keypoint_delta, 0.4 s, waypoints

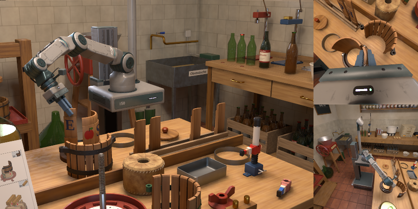R -345 462 1508, 61 79 -11, -19 1 -98, 12. Base. Camera 681, 0 27 96, 100 0 0

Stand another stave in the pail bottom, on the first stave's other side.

R509507502499499489503499512 B500500500
